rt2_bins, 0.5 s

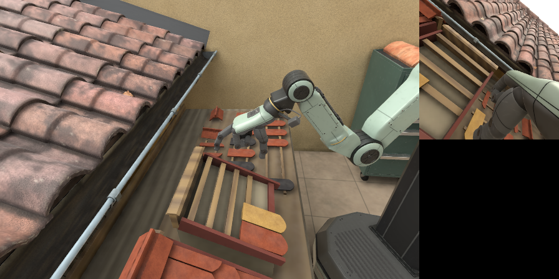R 686 -79 1009, 10 -4 -99, 94 -33 11, 82, tips 19 -1 148, 27 50 77, 5 148 145, -13 45 71. Base. Camera 862 491 1468, -10 -83 -55, -98 18 -10

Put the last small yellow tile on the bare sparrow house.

0 126 95 48 134 147 127 74 128 128 128 128 128 128 128 128 128 128 128 128 128 128 128
